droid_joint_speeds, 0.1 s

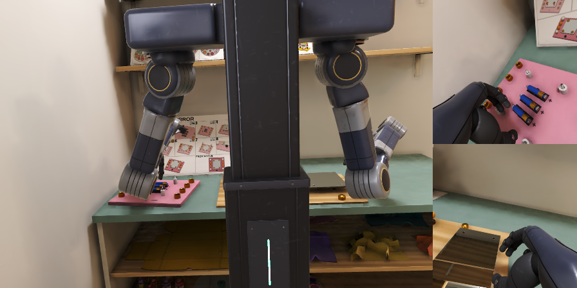R joints 89 16 -52 93 54 -70 -19, 461 -364 95, 22 42 -88, 97 -20 14, 39, tips 15 19 124, 24 74 126, 6 73 125, -10 40 66, -22 39 59. L joints 69 25 -70 101 -8 -90 60, 459 372 92, 2 -1 -100, -54 -84 0, 39, tips 15 -20 125, 24 -74 126, 6 -74 125, -10 -40 64, -22 -39 56. Torso joints 621. Base. Camera -778 53 460, 98 6 -20, 5 -100 -6

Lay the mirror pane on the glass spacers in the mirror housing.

[0.02, -0.03, 0.00, -0.06, 0.00, 0.07, -0.04, 0.59, 0.000, 0.000, 0.000, -0.002, 0.020, -0.001, -0.003, 0.016, -0.003, 0.000, 0.000, 0.000, 0.000, 0.000, 0.000, -0.37, -0.06, -0.22, 0.19, -0.05, -0.25, 0.21, 0.58, 0.000, 0.000, 0.000, 0.000, 0.000, 0.000, 0.000, 0.000, 0.000, 0.000, 0.000, 0.000, 0.000, 0.000, 0.000, -0.006, 0.000, 0.000, 0.00]
